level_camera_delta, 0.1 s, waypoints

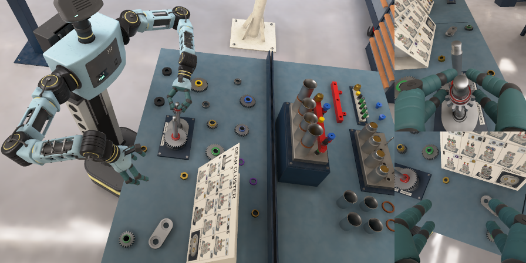R -171 949 472, 49 87 10, 20 0 -98, 79, tips 19 -48 131, 19 48 131, -19 48 131, -19 -48 131. L -56 1063 830, -19 49 -85, -98 0 22, 11, tips 19 16 128, 19 -12 127, -19 -27 131, -19 27 131. Base. Camera 2113, 3 83 55, 100 -3 0

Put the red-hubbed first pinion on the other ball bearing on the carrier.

R500500499500499500501t500499500i500500499m500500500r500499500 L500574500501500499499t500500500i500501500m500517496r500483496 B500500500
